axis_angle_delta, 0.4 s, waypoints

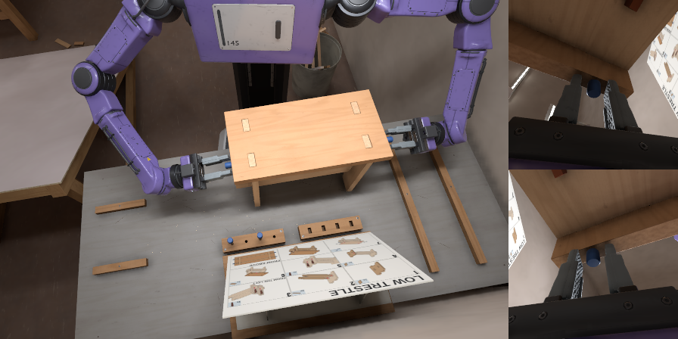R 441 -64 252, -18 96 21, -96 -22 18, 32. L 341 385 251, 27 -94 22, 94 21 -26, 32. Base. Camera 775 63 1031, -39 -6 -92, -6 100 -4

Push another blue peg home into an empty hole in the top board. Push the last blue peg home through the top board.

right position: 1.7 -3.1 -0.5; rotation: -0.98 -0.21 0.00 4.3; gripper: 3.2
left position: 1.2 3.7 -1.1; rotation: 0.97 0.22 -0.06 4.8
base: 0.0 0.0 0.0
